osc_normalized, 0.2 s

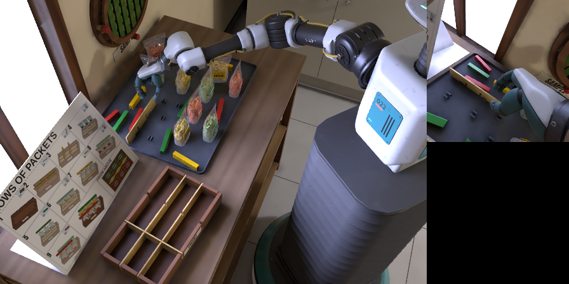R 441 -613 882, 16 21 -96, 76 -65 -1, 28, tips 15 26 124, 23 68 126, 6 68 126, -10 40 67, -22 39 60. Base. Camera 721 389 2044, -27 -51 -82, -89 46 0

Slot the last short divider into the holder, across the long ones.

[0.000, 0.000, -0.009, 0.000, 0.000, 0.000, 0.42, 0.000, 0.000, 0.000, 0.000, 0.000, 0.000, 0.000, 0.000, 0.000, 0.000, 0.000, 0.000, 0.000, 0.000, 0.000, 0.000, 0.000, 0.000]
